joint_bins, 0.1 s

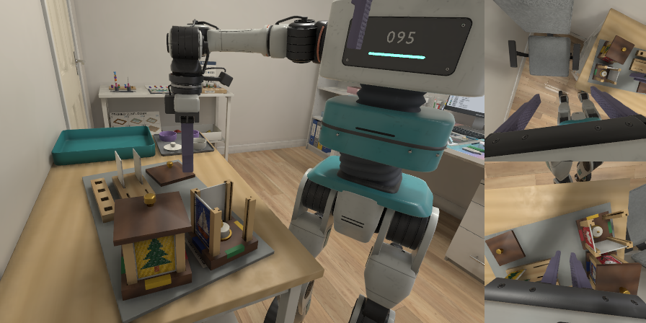R joints 78 75 -82 119 -94 89 -93, 380 -342 159, 0 0 -100, 69 72 0, 24. L joints 132 16 -103 78 -50 98 -120, 436 60 442, 0 0 -100, 0 -100 0, 128. Torso joints 399. Base. Camera 785 76 428, -76 -50 -40, -57 82 7

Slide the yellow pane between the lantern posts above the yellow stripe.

126 139 130 121 130 126 136 48 128 128 128 128 128 128 128 255 128 128 128 128
